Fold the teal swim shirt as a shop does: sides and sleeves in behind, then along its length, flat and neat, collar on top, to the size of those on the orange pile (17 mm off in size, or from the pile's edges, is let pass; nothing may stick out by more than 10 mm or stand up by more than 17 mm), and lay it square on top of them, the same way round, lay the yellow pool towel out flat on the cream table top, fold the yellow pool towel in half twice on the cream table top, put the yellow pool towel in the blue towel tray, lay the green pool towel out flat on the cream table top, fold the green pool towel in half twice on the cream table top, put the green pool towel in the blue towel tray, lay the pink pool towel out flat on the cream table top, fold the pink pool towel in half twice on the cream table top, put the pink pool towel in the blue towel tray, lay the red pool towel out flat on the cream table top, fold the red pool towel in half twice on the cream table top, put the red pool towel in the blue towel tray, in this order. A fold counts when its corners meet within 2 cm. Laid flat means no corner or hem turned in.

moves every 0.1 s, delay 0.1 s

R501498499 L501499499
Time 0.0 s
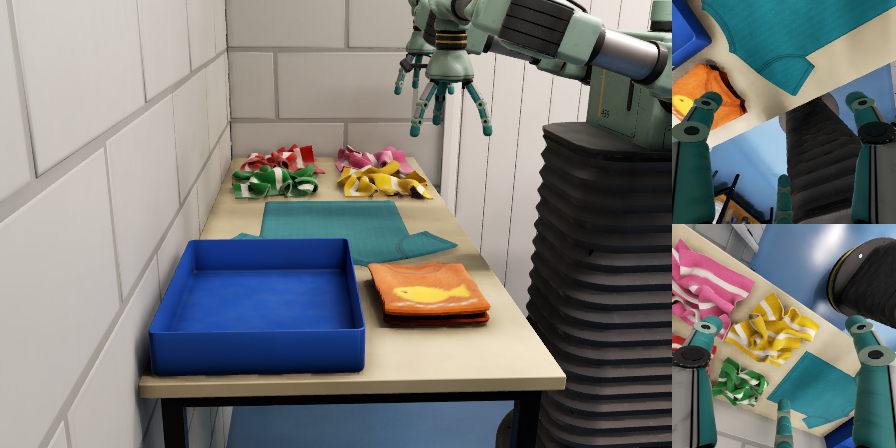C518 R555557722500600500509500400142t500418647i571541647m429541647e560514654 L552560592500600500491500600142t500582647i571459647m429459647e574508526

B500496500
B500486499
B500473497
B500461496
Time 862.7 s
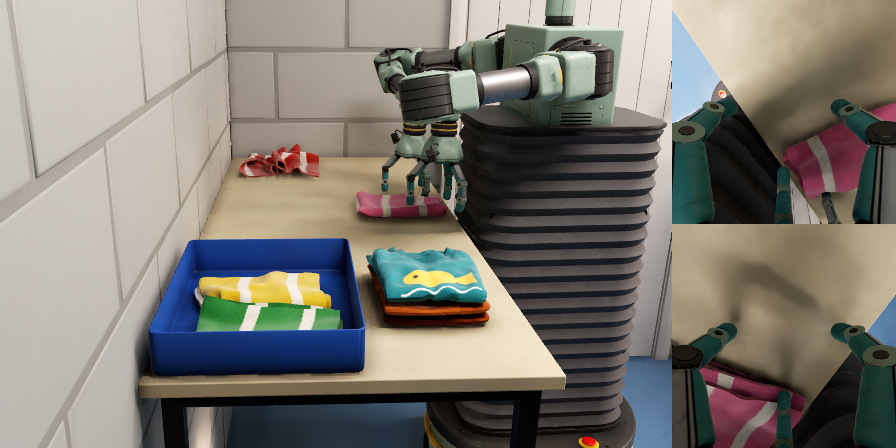C518 R547620697498600505600503496116t500434647i557533647m443533646e539547761 L557609633498600495400497492116t500566647i557467646m443467647e539542570

Rm500498501 L500501508501506500500
L500501507501505500500
L500501505501504500500
R501501500 L501501504501504500500
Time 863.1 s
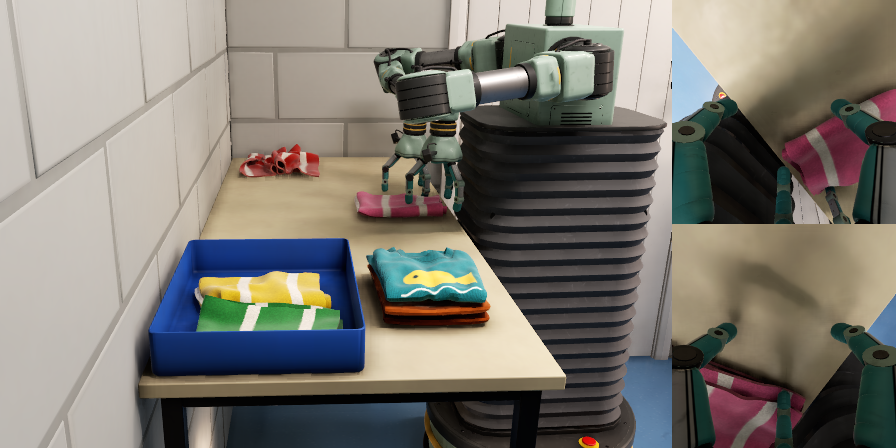C518 R547620697498600505600503496116t500434647i557533647m443533647e539547761 L556610636498600496400498499116t500566647i557467646m443467647e538542572

L501501503
R501500500m501498501
hold
hold
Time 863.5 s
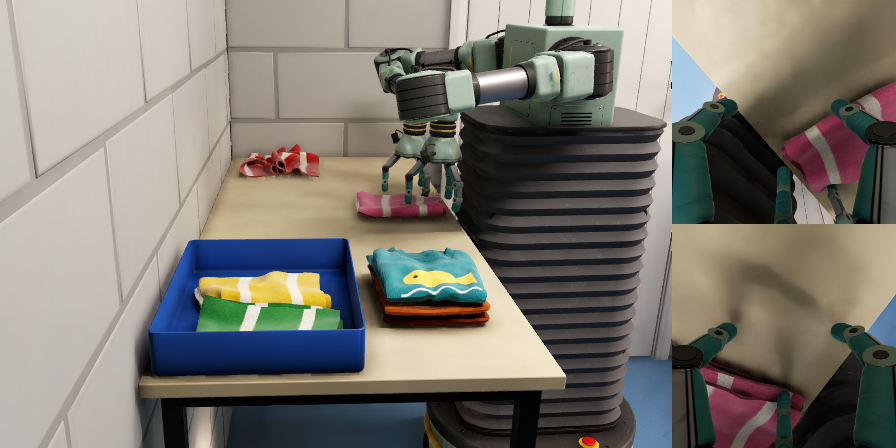C518 R547620697498600505600503496116t500434647i557533647m443533647e539547762 L556610637498600497400498502116t500566647i557467646m443467647e537543573

hold
R501499500
R501497500m501498500
R500494500
R500491500
R500489500
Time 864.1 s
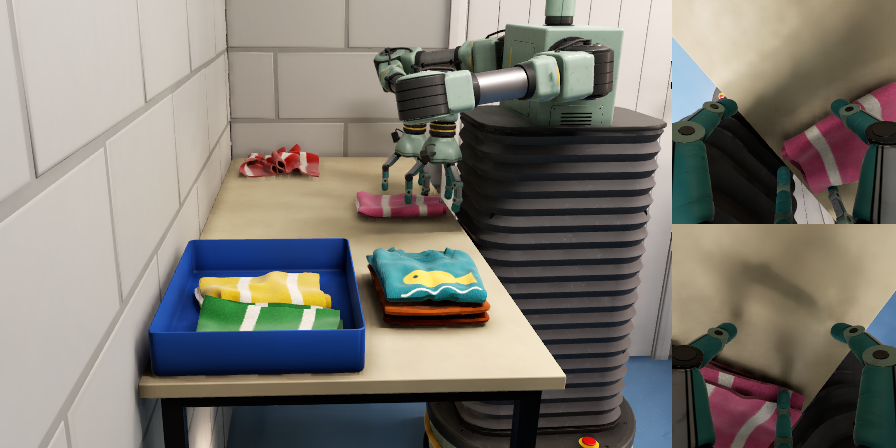C518 R547619697498600505600503495116t500434647i557533647m443532647e539546762 L556610637498600497400498502116t500566647i557467646m443467647e537543573

R501489499m501500500
R501489499m500501500
R502489498m499502500
R502490496
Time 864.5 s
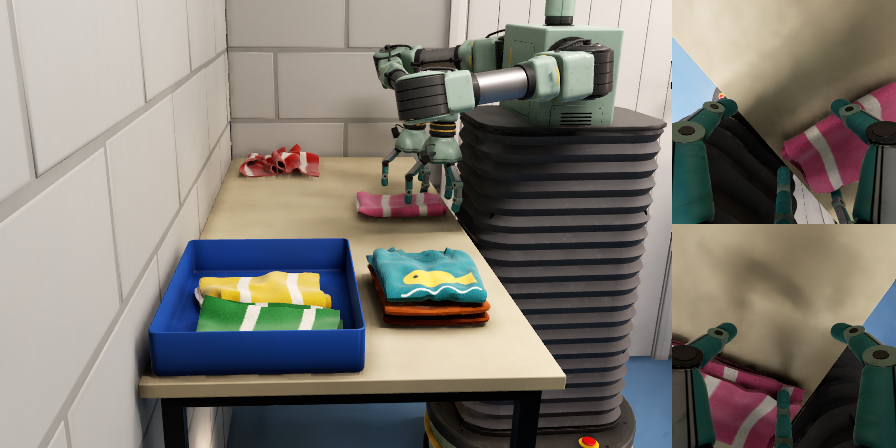C518 R547616697497600506600503495115t500434647i557533647m444532647e538544761 L556610637498600497400498502116t500566647i557467646m443467647e537543573

R502490493
R502491489
R502491487
R502492485
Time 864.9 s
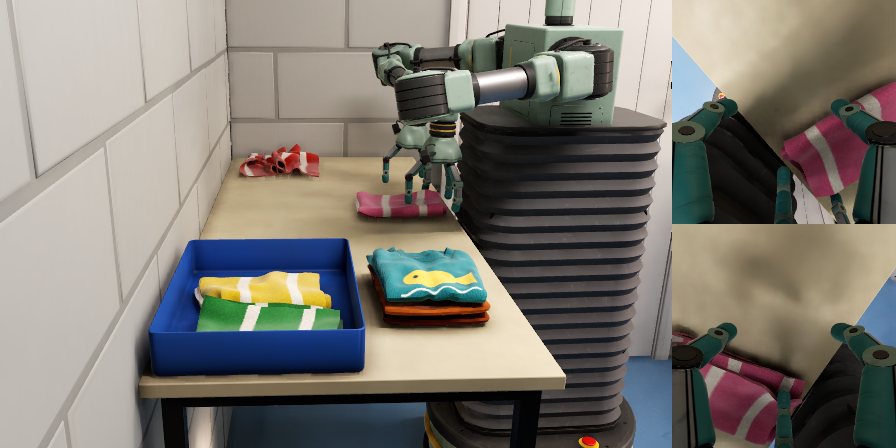C518 R547613695497600506600503496116t500434647i557533647m443533647e537543760 L556610637498600497400498502116t500566647i557467646m443467647e537543573

R502494484
R502496484
R503497486
R503498487
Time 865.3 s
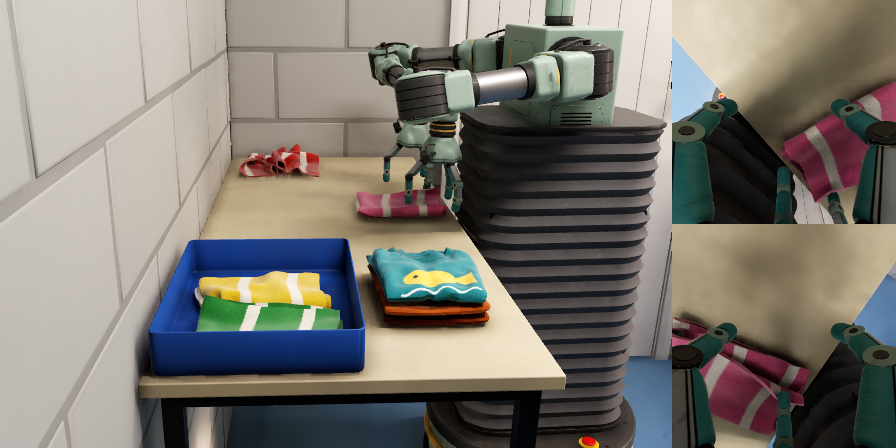C518 R547611690497600506600503495116t500434647i557533647m443533647e534542754 L556610637498600497400498502116t500566647i557467646m443467647e537543573

R503498488
R502499489
R502499490
R501499491
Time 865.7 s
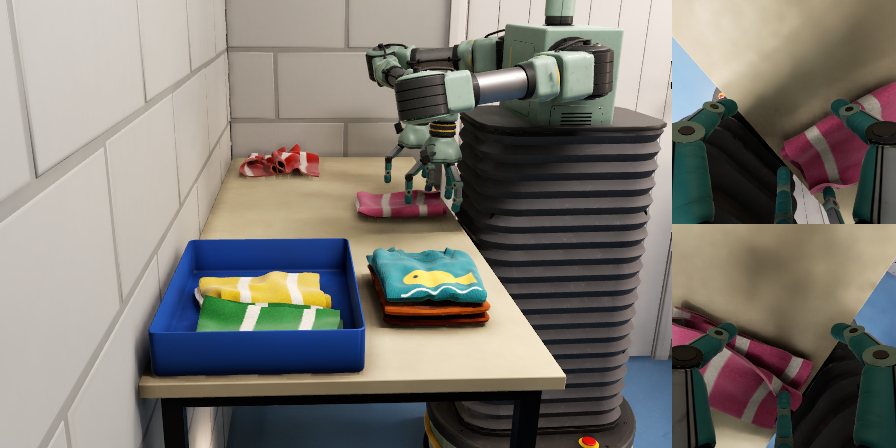C518 R548611686497600506600503495116t500434647i557533647m443533647e532543750 L556610637498600497400498502116t500566647i557467646m443467647e537543573

R501499493
hold
hold
hold
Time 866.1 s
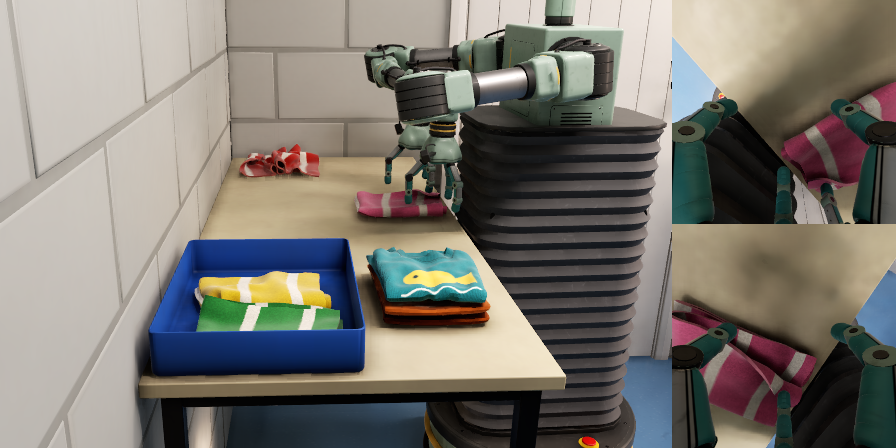C518 R548611684497600506600503495116t500434647i557533647m443533647e531543747 L556610637498600497400498502116t500566647i557467646m443467647e537543573

hold
R501496499t500509500i493496500m506497500 L499495498500501500500
R502492499t500512500i490494500m509495500 L498491496500503499500
R501489498i490494500m509495500 L495487495500504499500
R502487498t500506500i490494500m509495500 L494485494500505500500
R501487498t500504500i490494500m509494500 L492484494500506500500
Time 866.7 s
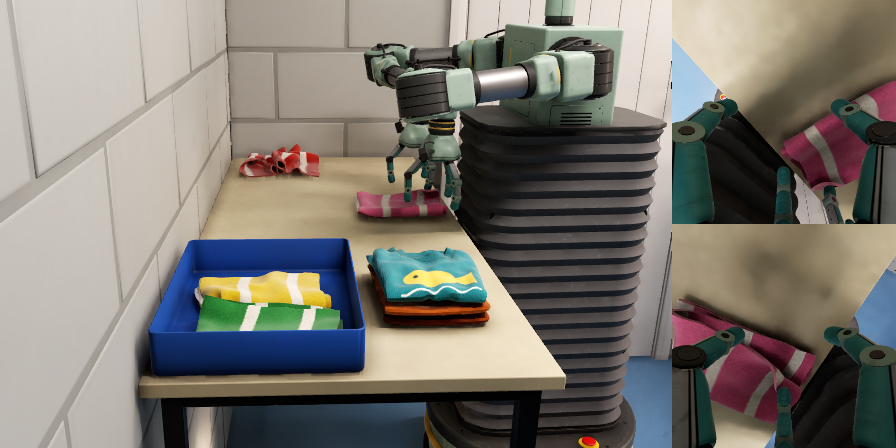C518 R548610684497600506600503495098t500444647i549528647m450529647e531542747 L555609636498600497400498504116t500566647i557467646m443467647e538541572

R501487498t500504500i490494500m510494500 L491484494500506500500
R501489498500501500500t500506500i490494500m510494500 L489485495500507500500
R501492497t500507500i496498500m510495500 L487488497500508500500
R502494497500502500500t500511500i495498500m505497500 L484491499500509500500
